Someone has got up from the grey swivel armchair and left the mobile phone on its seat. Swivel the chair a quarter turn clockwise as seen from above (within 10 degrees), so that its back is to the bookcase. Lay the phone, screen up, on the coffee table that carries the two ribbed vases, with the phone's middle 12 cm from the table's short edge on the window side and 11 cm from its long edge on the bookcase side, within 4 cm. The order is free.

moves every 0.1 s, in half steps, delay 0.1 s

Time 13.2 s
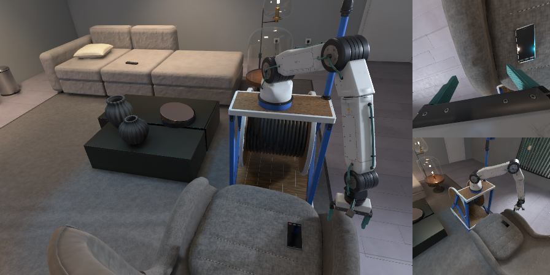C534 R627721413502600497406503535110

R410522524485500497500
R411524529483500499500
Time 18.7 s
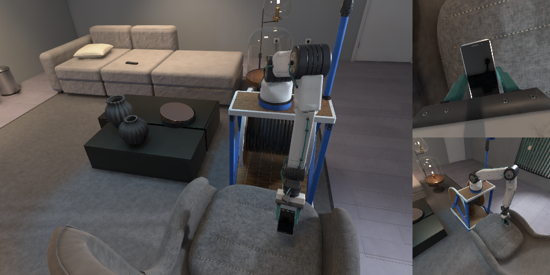C534 R573736428488594468406500535065

R395480522498522501500
R395482525498522501500
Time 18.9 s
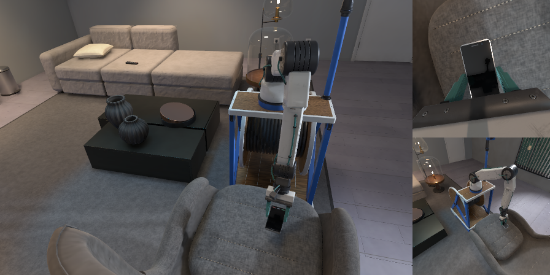C534 R561733430486594469410501543065

R396482529500522500500
R398482538501522502500
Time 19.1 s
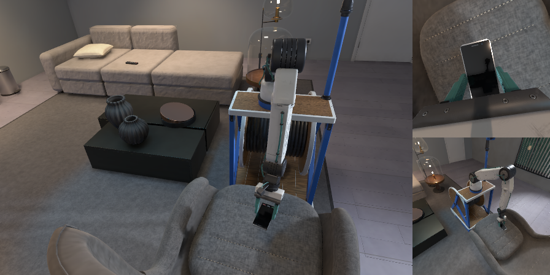C534 R550731433483594470413501550065

R399482542501522502500
R402482545500522500500
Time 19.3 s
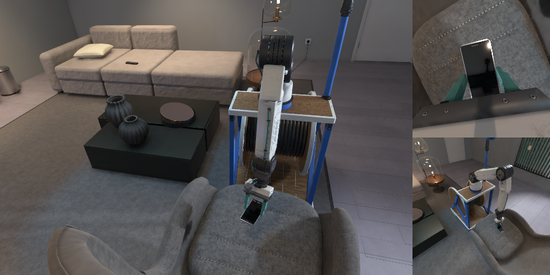C534 R539729437481594472418500557065

R404482551500522500500
R408484555501520502500
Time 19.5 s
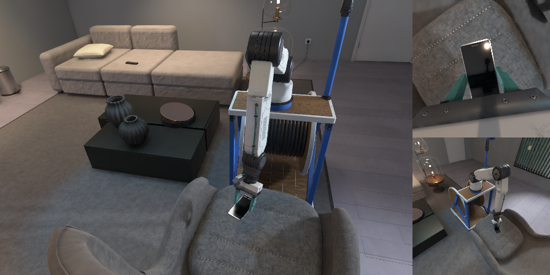C534 R527727442479594474423501564065

R410482558500520503500
R413482564498522501500
